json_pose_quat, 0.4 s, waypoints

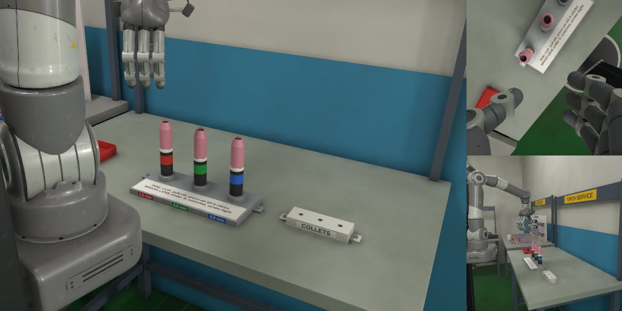R 410 196 304, 0 0 -100, -72 -69 0, 59, tips 0 -42 176, 30 40 178, 0 40 178, -30 40 178. Camera -243 -601 570, 70 58 -41, 65 -76 3
{"arm": {"position": [0.410, 0.196, 0.304], "rotation": [0.001, 0.920, -0.391, -0.001], "gripper": 0.059, "thumb": [0.000, -0.042, 0.176], "index": [0.030, 0.040, 0.178], "middle": [0.000, 0.040, 0.178], "ring": [-0.030, 0.040, 0.178]}}

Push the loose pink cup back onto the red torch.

{"done": true}
